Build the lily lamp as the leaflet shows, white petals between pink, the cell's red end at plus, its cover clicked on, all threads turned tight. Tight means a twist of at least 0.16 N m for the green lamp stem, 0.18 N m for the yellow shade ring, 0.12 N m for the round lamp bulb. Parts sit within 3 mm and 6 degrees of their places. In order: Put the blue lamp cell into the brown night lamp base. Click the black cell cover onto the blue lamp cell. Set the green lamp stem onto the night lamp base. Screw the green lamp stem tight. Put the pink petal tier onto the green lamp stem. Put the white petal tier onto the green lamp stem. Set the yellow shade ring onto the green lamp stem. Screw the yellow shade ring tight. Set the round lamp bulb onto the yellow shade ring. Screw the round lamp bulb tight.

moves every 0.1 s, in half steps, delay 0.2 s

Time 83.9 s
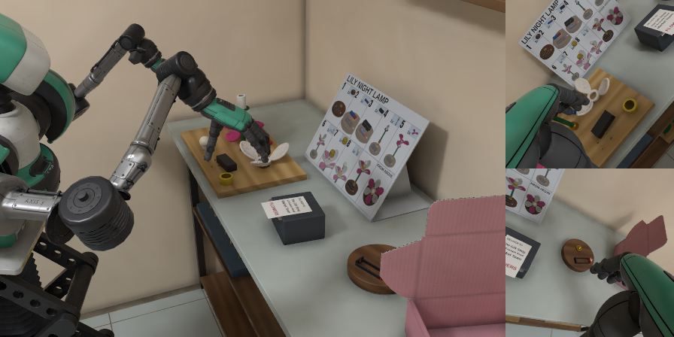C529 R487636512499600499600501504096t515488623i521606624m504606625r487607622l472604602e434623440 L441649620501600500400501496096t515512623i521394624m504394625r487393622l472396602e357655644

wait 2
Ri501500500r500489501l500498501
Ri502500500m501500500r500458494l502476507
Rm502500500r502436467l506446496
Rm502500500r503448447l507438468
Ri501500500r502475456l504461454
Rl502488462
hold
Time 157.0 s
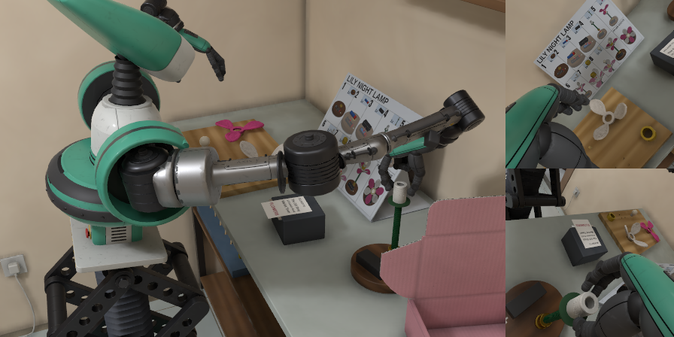C529 R575659513500600500421500562032t515523624i524571625m506570625r490540566l479539560e522618468 L459630620500600500400500495096t515512623i521394624m504394625r487393622l472396602e390648644

Rt500504500i500496500m500495500
Rt500499500i500501500m501500500
Rt500504499i500497500m500499499r500500499l500500499
Rt501509498i499496499m500497498r500500497l501500497
R500500500500502500500t501512497i499494499m500495498e499492498
R500500500500518500500r500500497l501501497
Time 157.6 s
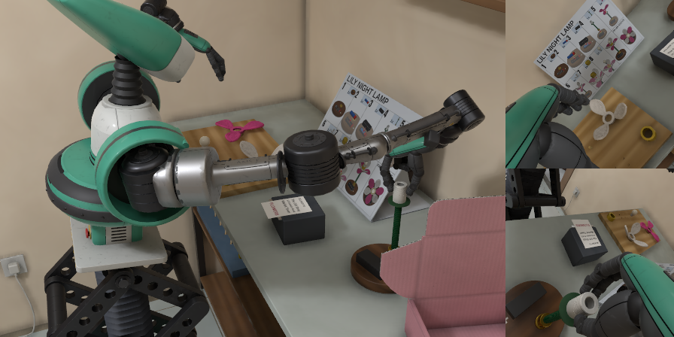C529 R575659513500600500422500562024t515526624i524565625m506565625r490540566l479539559e522618468 L458630620500600500400500495096t515512623i521394624m504394625r487393622l472396602e390648644

R500500500500540500500t500511497i499494498m500495498r500500497l501501497
R499500498500568500500t501512497i499493498m500494498
R500502500499592498500r500500497l500500498e472496382
R500502500501608497500t502513496r500500497l500500498
R500502500501616497500t502515496i499493498m499493498l500500498
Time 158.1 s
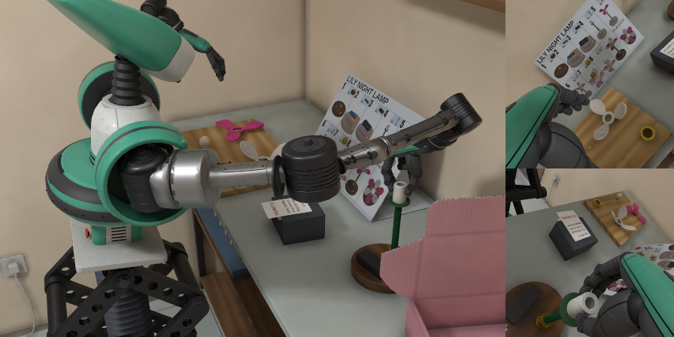C529 R575659513500600499446500584021t514528624i524563625m507564624r491540561l480540555e519617452 L458630620500600500400500495096t515512623i521394624m504394625r487393622l472396602e390648644

R502502499501614497500t503517495r499501498l500501498e451486405
R502504499501612497500
R503504501501606497500r499501499
R503504501502602499500e472474470
R503504501500600500500r500501499l500501499
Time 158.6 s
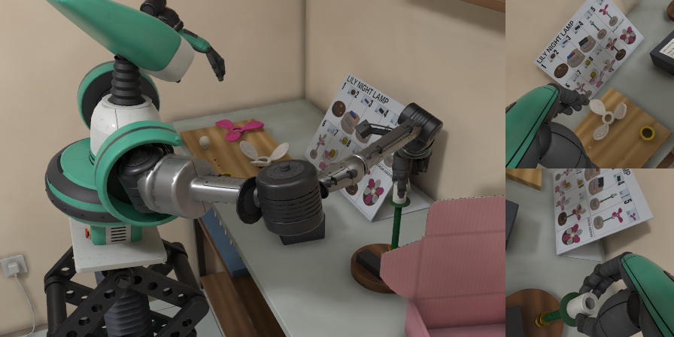C529 R575659513500600499538500592020t515528624i524563625m506563625r490541558l479541552e508613431 L458630619500600500400500495096t515512623i521394624m504394625r487393622l472396602e390648644

R503504501499602498500
R503504501499604498500
R504502501499610498500r500501499e520462548
R504502501497616499500
R504502501497620499500e535460591
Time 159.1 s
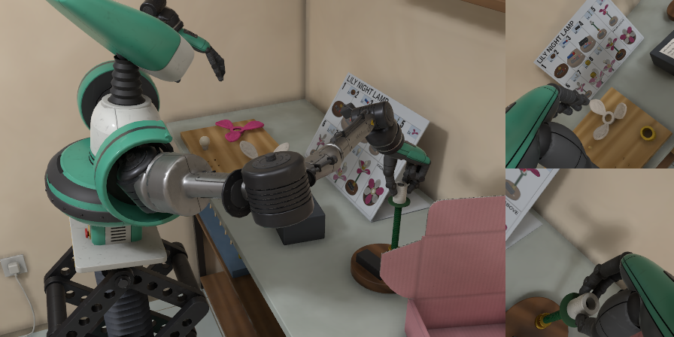C529 R575659513500600501592500539020t514528624i524562625m506563625r490542557l478542551e507608431 L458630619500600500400500495096t515512623i521394624m504394625r487393622l472396602e390648644

R504502501497620499500
R506502498497620499500e534478611
R504502499496620501500
R504502499496616501500t505516495i498493498r500501500
R502502499498608501500e521516599
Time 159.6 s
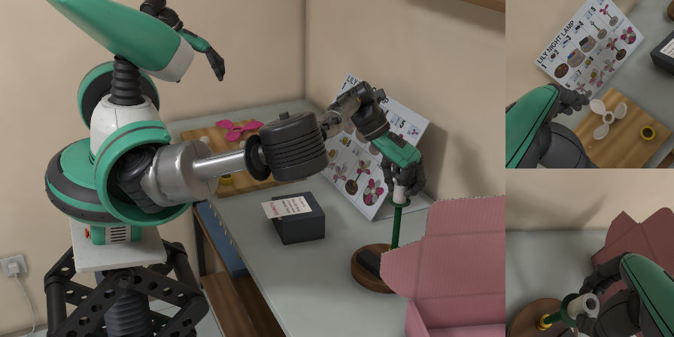C529 R575659513501600502577501436020t513528624i524562625m506563625r490542556l478542551e516599457 L458630620500600500400500495096t515512623i521394624m504394625r487393622l472396602e390648644

R499502498498588501500
R499502498498566501500
R499502498498536501500
R500502500499514503500
Rt505517496
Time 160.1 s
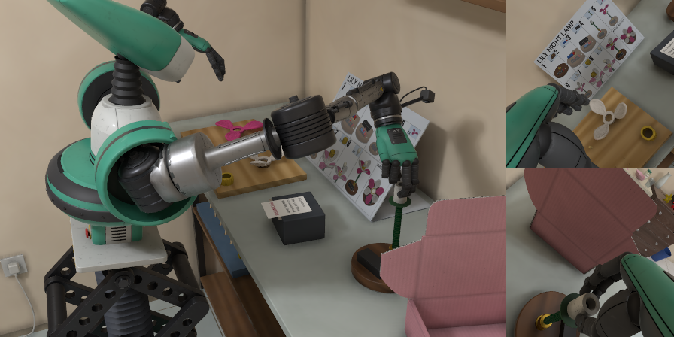C529 R575659513501600501515501401020t514528624i523562625m506563625r490543556l478542551e519603472 L458630620500600500400500495096t515512623i521394624m504394625r487393622l472396602e390648644

hold
hold
R501500497t502509498i500496499m500497499
R501498497t500500499i500499500m500499500
Rt500499500i500501500m500501500
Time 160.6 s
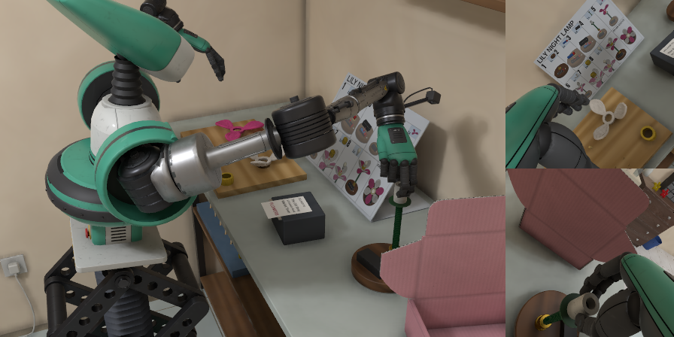C529 R575659513500600500509500400020t515528624i523562625m506563625r490543556l478542551e519603473 L458630620500600500400500495096t515512623i521394624m504394625r487393622l472396602e390648644

Rt500499500i500502500m500502500
R500498500500490500500t500499500i500503500m500503500
R499498503500476500500t500499500i500504500m500503500
R500498500500448500500t501496500i500506500m500506500r500498503l500499503e493480464
R500500500499424503500t501497500i500505500r500497504
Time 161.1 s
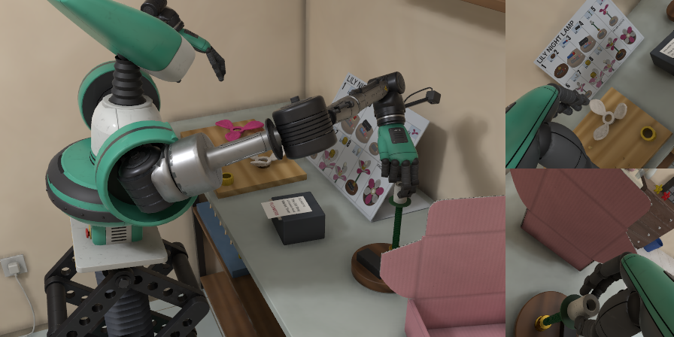C529 R576659513500600500513500401026t514525624i523565625m506566625r490543556l478542551e519603473 L459630620500600500400500495096t515512623i521394624m504394625r487393622l472396602e390648644

R499498498501404502500t501498500i500504500r500498506l501498506
R497500499501394502500
R497500499500388500500l500500503e473498397
R498500501500388500500r500500502l500500502
R498500501501388502500r500500502l500500502
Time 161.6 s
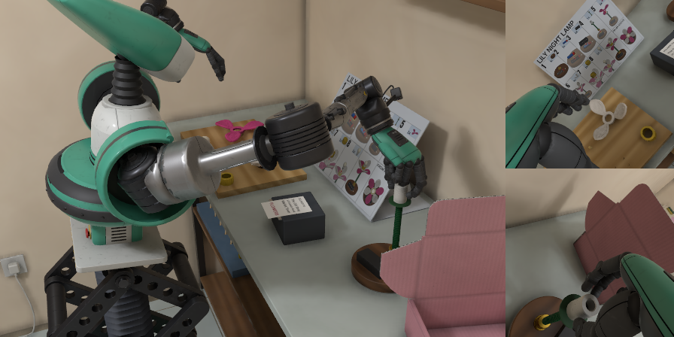C529 R575659513500600500583500444034t515522624i523571625m506571625r490540563l479540557e515600452 L458630620500600500400500495096t515512623i521394624m504394625r487393622l472396602e390648644

R498500501501388502500r500500502e467532408
R499500498501386502500r500500502
R499500498503386501500
R501502497503392501500e483534459
R501500497503398501500
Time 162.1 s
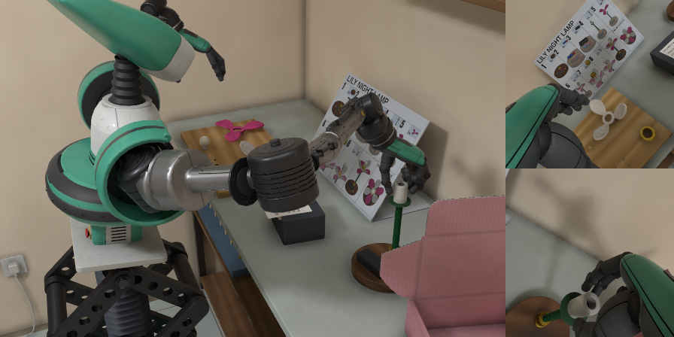C529 R575659513500600499596501528034t515522624i523571625m506571625r490540565l479540559e508605435 L458630620500600500400500495096t515512623i521394624m504394625r487393622l472396602e390648644

R500498500503402503500
R500500500503402503500
R502500499501398504500
R502500499501392504500
R501500502501388504500
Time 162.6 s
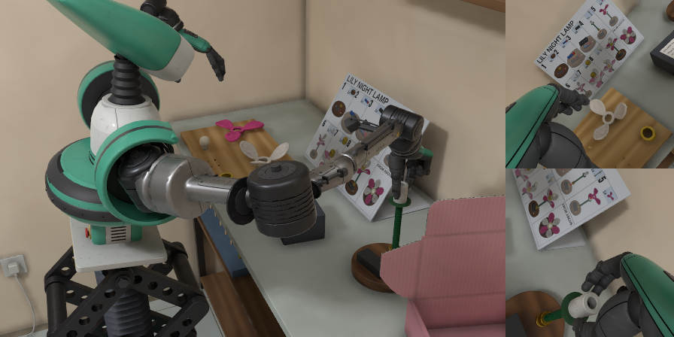C529 R575659513501600499540500592034t515522624i523571625m506571625r490540566l479540559e508613430 L458630620500600500400500495096t515512623i521394624m504394625r487393622l472396602e389648643

R499500503501386504500
R499498503501390502500
R498498501501398504500
R498498501499416504500e523494617
R498498501499442503500
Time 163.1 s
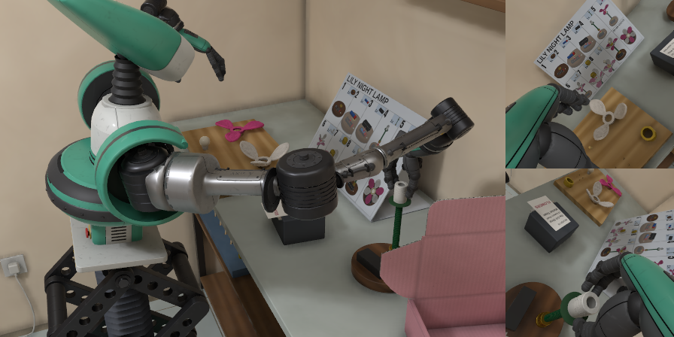C529 R576659513501600500449500586034t515522624i523571625m506571625r490540566l479540559e519618450 L459630620500600500400500495096t515512623i521394624m504394625r487393622l472396602e390648643

R500496500498466501500
hold
R497500499
hold
hold
